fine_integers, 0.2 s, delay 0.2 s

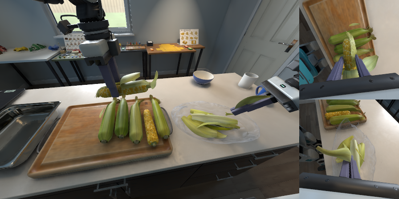R 369 -430 127, 25 56 -79, 88 -47 -5, 2. L 481 35 228, -2 -8 -100, 97 -22 0, 41. Base. Head -12 41. Camera 153 -17 450, 74 -16 -66, -21 -98 0
36903,-43030,12694,-22962,-13524,-7459,236,48100,3548,22784,24171,19258,-980,4063,0,0,0,-2077,7163

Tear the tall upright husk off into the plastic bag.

36836,-43001,9899,-23277,-14099,-7558,4425,48060,3549,22863,24153,19253,-1012,3078,2,-1,-4,-2095,7155
